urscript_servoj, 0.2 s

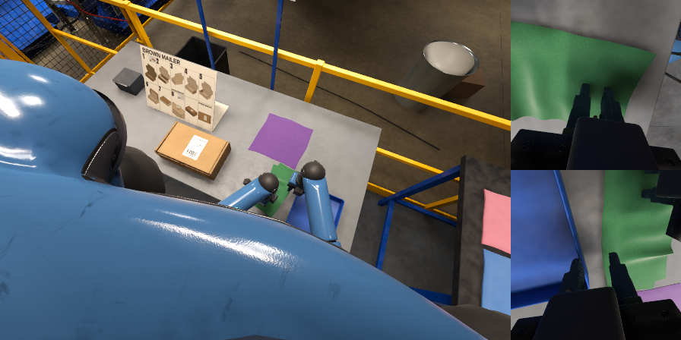R joints -29 0 95 5 -92 -150, 394 -22 65, 0 9 -100, 1 100 9, 36. L joints -30 -13 99 0 -86 -72, 315 81 14, 0 0 -100, -98 20 0, 18. Torso joints 774. Base. Camera 83 24 896, 36 17 -92, 42 -91 0
servoj([-0.5028, 0.0028, 1.6585, 0.0813, -1.6126, -2.6227]) # right
rq_move(159) # right
servoj([-0.5195, -0.2207, 1.7229, 0.0024, -1.5022, -1.2511]) # left
rq_move(207) # left
set_torso([0.774])
set_base([0.000, 0.000, 0.0000])

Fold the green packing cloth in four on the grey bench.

servoj([-0.5266, -0.2322, 1.7260, 0.0023, -1.4936, -1.2310]) # left
set_base([0.000, 0.000, -0.0002])
